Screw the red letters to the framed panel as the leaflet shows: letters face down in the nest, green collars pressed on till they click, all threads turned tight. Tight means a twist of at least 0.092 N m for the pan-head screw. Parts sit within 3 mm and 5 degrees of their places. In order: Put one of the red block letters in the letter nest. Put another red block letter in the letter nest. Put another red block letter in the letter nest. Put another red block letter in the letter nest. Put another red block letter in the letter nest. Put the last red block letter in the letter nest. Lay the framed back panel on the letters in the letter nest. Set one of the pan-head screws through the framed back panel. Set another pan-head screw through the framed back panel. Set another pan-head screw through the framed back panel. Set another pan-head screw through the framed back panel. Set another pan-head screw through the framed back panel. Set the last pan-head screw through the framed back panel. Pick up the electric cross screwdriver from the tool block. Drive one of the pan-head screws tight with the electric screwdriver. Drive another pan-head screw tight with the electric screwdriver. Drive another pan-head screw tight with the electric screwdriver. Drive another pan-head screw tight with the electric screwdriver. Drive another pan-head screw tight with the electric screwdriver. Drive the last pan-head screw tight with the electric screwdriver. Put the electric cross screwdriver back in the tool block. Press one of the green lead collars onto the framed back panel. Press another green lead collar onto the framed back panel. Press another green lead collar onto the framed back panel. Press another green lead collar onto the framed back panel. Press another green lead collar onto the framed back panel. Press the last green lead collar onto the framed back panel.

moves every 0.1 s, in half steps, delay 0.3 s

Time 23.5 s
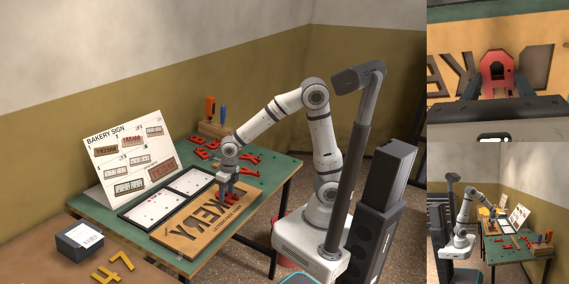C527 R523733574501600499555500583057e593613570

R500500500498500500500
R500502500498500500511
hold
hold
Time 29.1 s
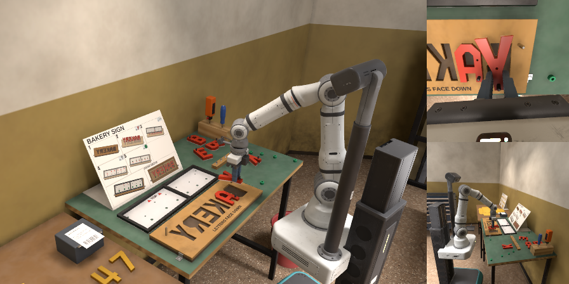C527 R529719581501600501549499587017e605609570

R425500378498504500500
R425498378498504500500
R425498378498504500500
R425500378498504500500
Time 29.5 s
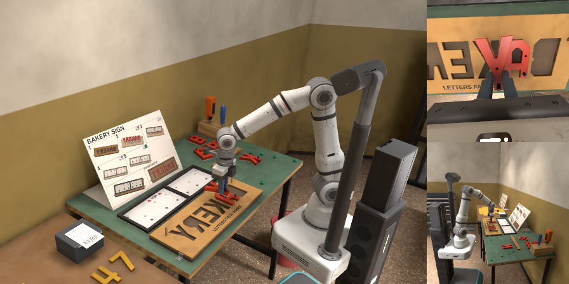C527 R513718554501600501551499586017e593613564

R425500378498504500500
R428502381498504500500
R432510392498504500500
R452534425
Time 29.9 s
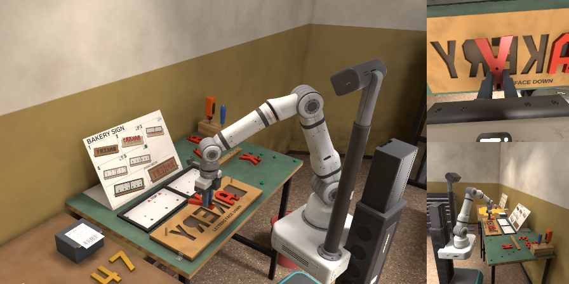C527 R501718533501600501553499585017e579619554

R474554459
R491560486
R497550497
R500528500
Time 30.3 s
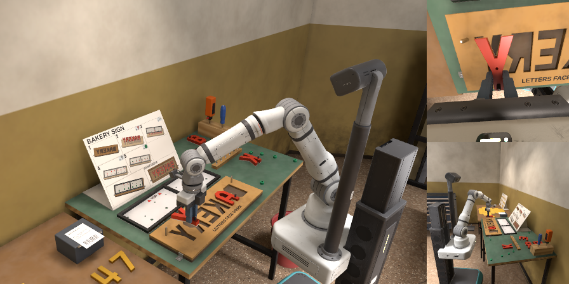C527 R490722514502600500555499583017e568628545

R500510500
hold
hold
hold
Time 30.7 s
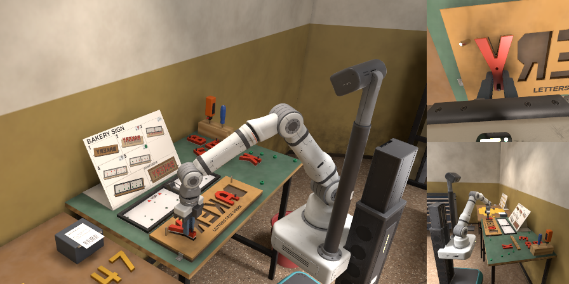C527 R489730513501600500555499583017e566630544

R500504500
R500508500
R502510500
R502508500
R500508500
R500510500
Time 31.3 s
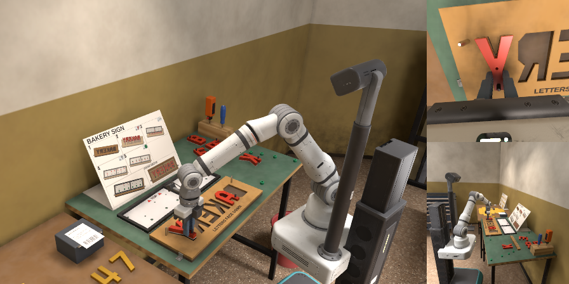C527 R489731513501600500555499583017e565630544

R500510500
R500508500
hold
hold
